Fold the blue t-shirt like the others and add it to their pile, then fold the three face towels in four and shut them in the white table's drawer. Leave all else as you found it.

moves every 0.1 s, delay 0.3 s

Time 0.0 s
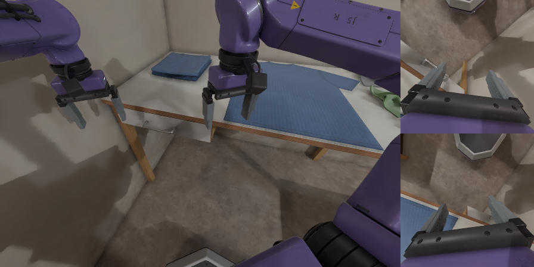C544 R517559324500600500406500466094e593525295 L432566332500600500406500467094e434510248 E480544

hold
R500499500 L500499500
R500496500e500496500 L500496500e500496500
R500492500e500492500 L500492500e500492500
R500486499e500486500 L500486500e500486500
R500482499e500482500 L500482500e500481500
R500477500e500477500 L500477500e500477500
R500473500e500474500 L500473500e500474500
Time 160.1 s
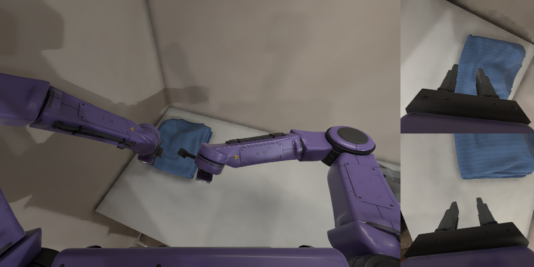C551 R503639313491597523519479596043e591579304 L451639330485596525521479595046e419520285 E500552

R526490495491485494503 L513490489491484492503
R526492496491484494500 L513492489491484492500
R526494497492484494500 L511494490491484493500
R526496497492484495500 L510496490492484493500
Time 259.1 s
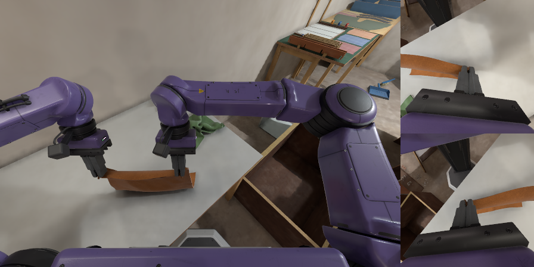C551 R485602295501592461400500499005e568551307 L428602294501592461400500499005e370553254 E500552

R501525476490500500500 L501525475490500500500
R500522479492500500500 L501521478492500500500
R500517483493500500500 L500516483493500500500
R500510489 L500509490
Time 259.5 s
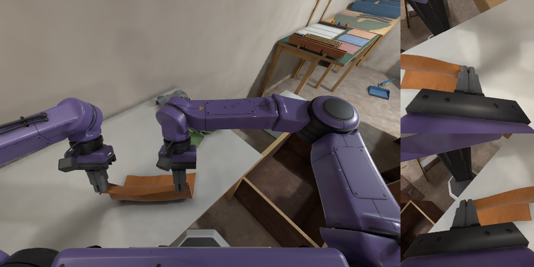C551 R485611287500586450400500499005e569560309 L428611286500586450400500499005e369557254 E500552

hold
hold
hold
L500500500
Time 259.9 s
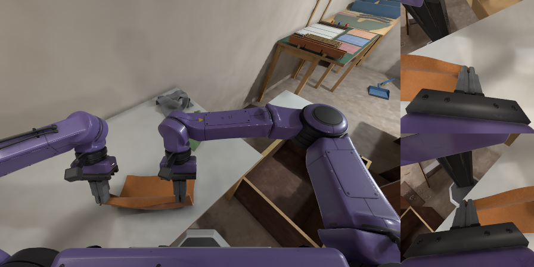C551 R485616281501582443400500499005e569566309 L428616281501582443400500499005e368560253 E500552

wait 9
R500503504498500500500 L500502504498500500500
R500506509496500500500 L500506508495500500500
R500511515492500500500 L500511515492500500500
R501515520490500500500 L501515520490500500500
R501518522490500500500 L501518523490500500500
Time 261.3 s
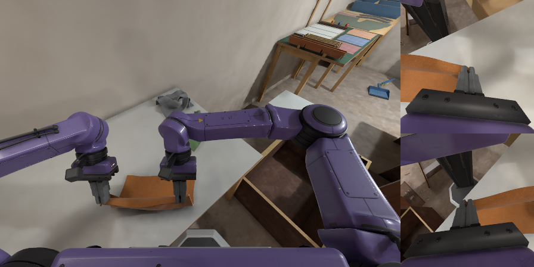C551 R485617282501582443400500499005e569566310 L428617281500582443400500499005e368560254 E500552

R500519523492500500500 L501519523492500500500
R500520521494500500500 L500520522494500499500
R500520521495500500500 L500521521495500499500
R500521521495500500500 L500522520495500500500e514506527
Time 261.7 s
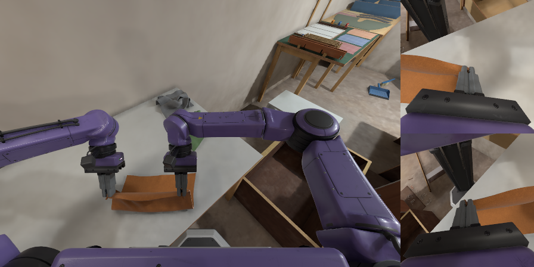C551 R485621288501575434400500499005e567570310 L428621287500575434400500499005e373554264 E500552

R500521521495500500500 L500522520496500500500
R500522521495500500500 L500522520496500500500
R500522520495500500500 L500521520496500500500
R500522519496500500500 L500521520496500500500
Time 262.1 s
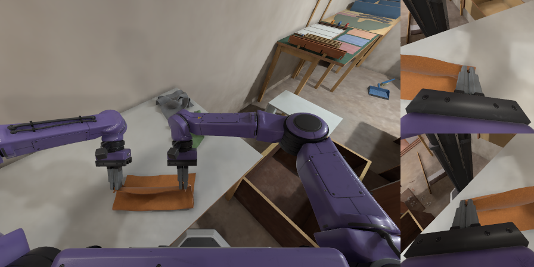C551 R485628295501571429400500499005e564573310 L428628294501570429400500499005e378553274 E500552

R500522519496500500500 L500522520497500500500
R500522519497500500500 L500523520497500500500
R500523519497500500500 L500523519497500500500
R500523518497500500500 L499523518497500500500e516517519
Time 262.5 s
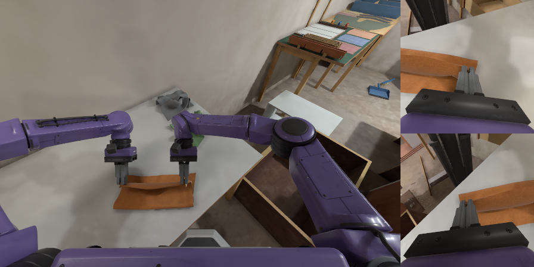C551 R485635302501567425400500499005e560577310 L428635301501566425400500499005e384556283 E500552

R500523518 L500523517498500500500e515519517
R500520514498500500500 L500520514
R500516511 L500516511499500500500
R500510506 L500509506
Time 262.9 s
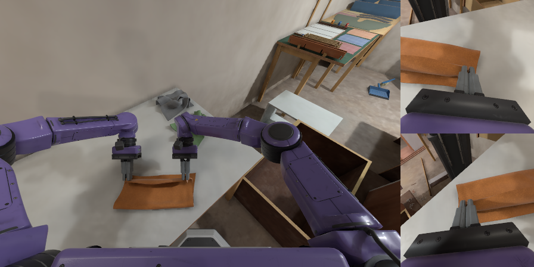C551 R485643308501563423400500499005e553581309 L428643308501563422400500499005e390561290 E500552

hold
R500501501
hold
L500500500
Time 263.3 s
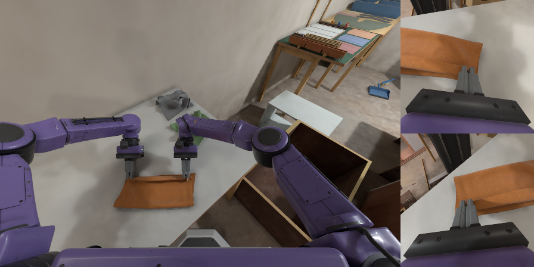C551 R485648312501562422400500499005e548584308 L428648311501562421400500499005e394565294 E500552

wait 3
R500500497 L500500497
R500500494 L500500494
R500500492 L500500492
R500500491500501500509 L500500492500500500509
R500500494500502500500 L500500494
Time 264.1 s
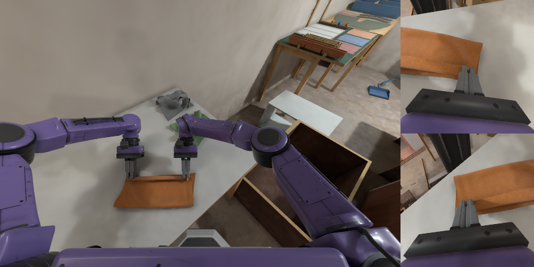C551 R485648312501562422400500499005e548584308 L428648311501562421400500499005e394565295 E500552

R500500497500503500517 L500500497500500500510
R502500501500504500500 L498500500
R504500503500505500506 L495500503500500500506
R505500506500506500500 L493499506
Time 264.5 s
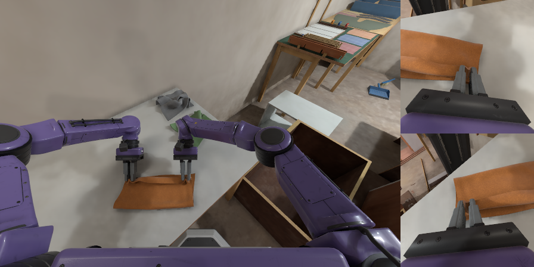C551 R485648309500562422400500500014e550585308 L428648309501562421400500499014e393565293 E500552

R505499509500506500500 L494498509
R504497512500505500500 L496496512
R502494514500505500500 L498494514
R500488513500505500500 L499489513
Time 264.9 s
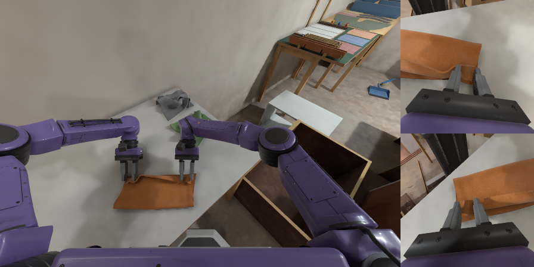C551 R486648310496562422400500505031e553585308 L426648309501562421400500499030e392565293 E500552

R499482511500505500500 L500482511
R499474506500505500500 L500474506e499487497
R499469503500505500500 L500470503e496485494
R499476501 L500476500
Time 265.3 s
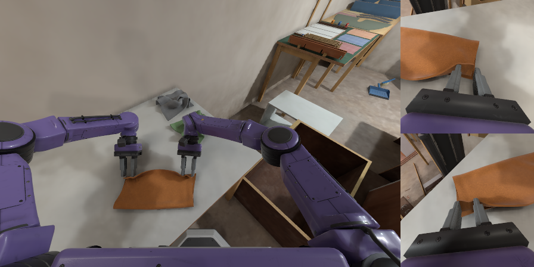C551 R487647314491562422401500511031e555584309 L425647313501562421400500499030e395564295 E500552

R499486500
hold
hold
hold
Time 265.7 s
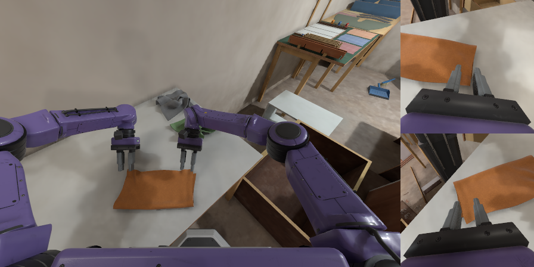C551 R486638316487563423401500517031e558580310 L425638315501562422400500499030e394560294 E500552

hold
R506497502502501499500 L504498500503500500503
R513495506505502497503 L508497500506500500506
R523490510510503494500 L514496499511500500500
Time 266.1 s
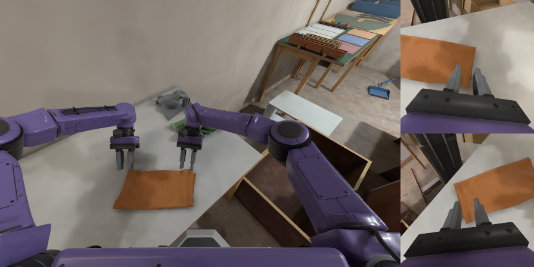C551 R486637316487562423401500517031e558580309 L425637315501562422400500499030e394559293 E500552

R530487512513504492500 L519496498514500500504
R535485512515505491500 L522495497517500500500
R538485512516505491504 L523496496517500500504
R539485510516505490500 L522497496517500500500e486495485
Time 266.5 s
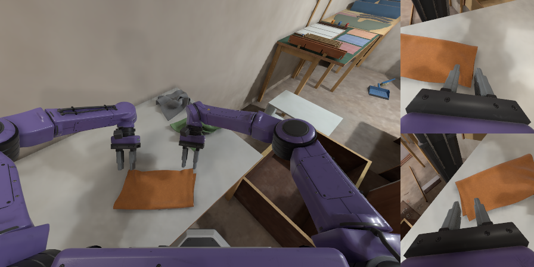C552 R489635317487566426402502519034e562578310 L427636315501566425400500500036e393558292 E500552

R540485509516505490500 L522498495517499500504e486497485
R540486507516505490500 L521498494517499500500e486499485
R540486506516505490503 L521499492518499500503e489496486
R540486504516505491500 L520500491518500500500e489497486
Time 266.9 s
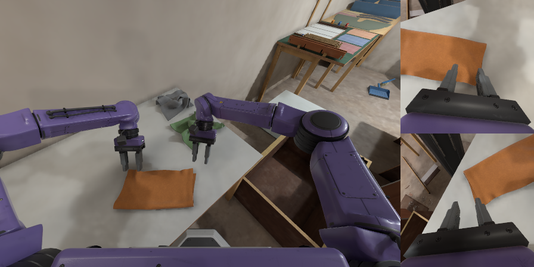C551 R501631321491579440404508525038e575569309 L435635314500579439400500500044e388555287 E500552

R540486503516506493500 L520501491518500500500e491498488
R541487501517507495500 L520505490517500500500
R543488499517508496500 L520510489517500500504
R544488496517508497500 L520517488517500500500
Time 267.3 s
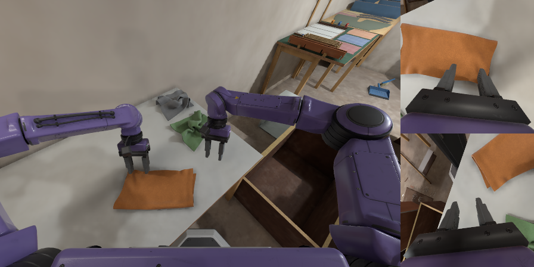C551 R515626323497590456407513533041e587561305 L442635312500590456400500499051e384554283 E500552

R545488493517508498500 L520521487517500500500
R546488491517508498500 L520526486517500500500
R546489490516508498500 L520528486517500500503e501510506
R540491490514508498500 L517525487515500499500e504510507
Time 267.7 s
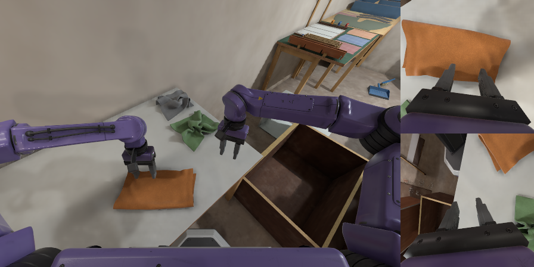C551 R529622323499597475411510544041e602556296 L448638308499597475400499499055e382554280 E500552

R531493491511506498500 L514520490512500499500e503509507
R518496495 L508512493
R509498498
hold
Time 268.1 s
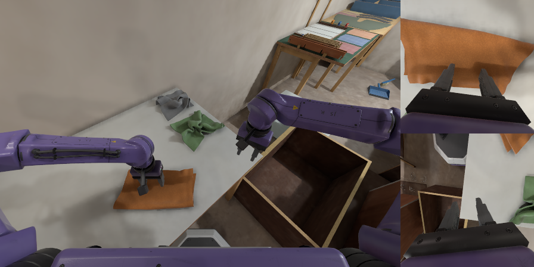C551 R543618320499600494415502553041e616555282 L454647304499600493400499499058e383557282 E500552

R501500500500500500500
hold
R500500499 L500500500
hold
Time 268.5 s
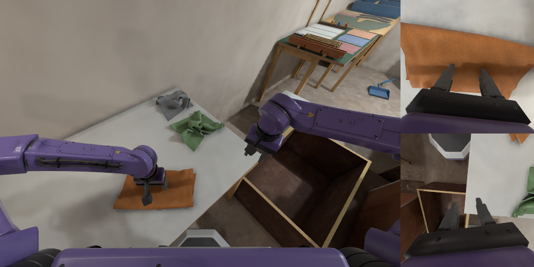C551 R548617319500600500417500556041e621556277 L457650302500600500400500499058e384558283 E500552

hold
hold
L499501501
hold
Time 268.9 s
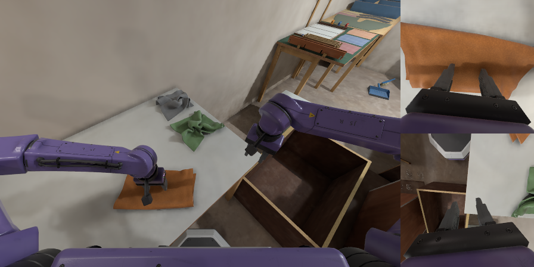C551 R548617319499600500417499556041e621556276 L456650302500600500400500499058e383558283 E500552

hold
hold
L500501500
L500505500
L500509500
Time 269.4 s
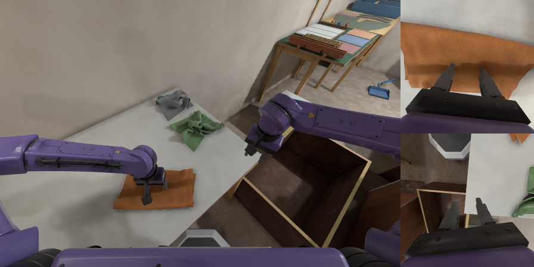C551 R548618319499600500417500556041e621556276 L456650302500600499400500499058e383558283 E500552

L500510500
L500508500
L500505500501500500500
L500504500
L500504500
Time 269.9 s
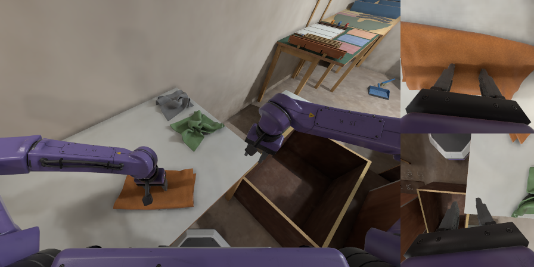C551 R548618319499600500417500556041e621556276 L456652302500600499400500499058e384559284 E500552

hold
L500502500
L500502500500500500492
hold
